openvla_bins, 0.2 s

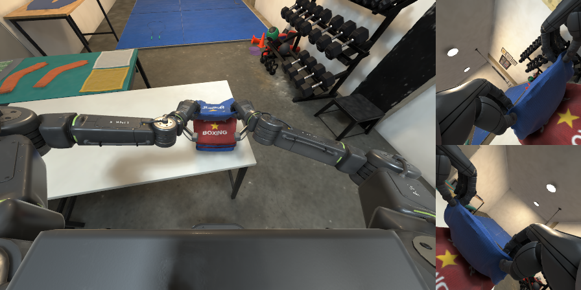R 67 -129 588, -20 1 98, -30 -95 -5, 5, tips 13 33 103, 18 50 105, 4 50 105, -11 45 102, -23 47 92. L -84 -127 585, 18 0 98, -26 96 5, 2, tips 14 -35 102, 17 -49 104, 3 -50 104, -11 -46 102, -23 -48 92. Base. Head 0 57. Camera 619, 0 -55 -84

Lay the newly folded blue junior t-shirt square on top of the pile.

128 133 129 131 126 129 0 128 128 128 128 128 128 128 128 128 128 128 128 128 128 128 128 133 129 131 130 127 0 128 128 128 128 128 128 128 128 128 128 128 128 128 128 128 128 128 128 128 128
